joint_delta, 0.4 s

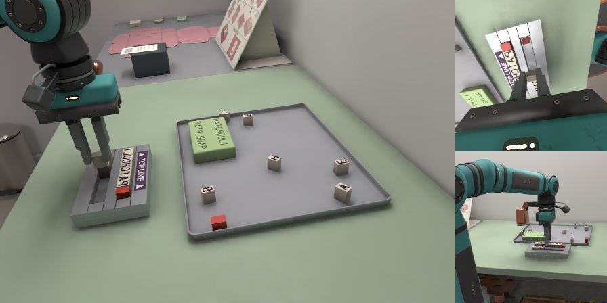R joints 3 -14 117 0 77 -106, 503 -19 75, 0 0 -100, -97 -24 0, 19. Camera 769 -464 349, -10 85 -52, 99 7 -8

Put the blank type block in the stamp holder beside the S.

R502499505501499496481
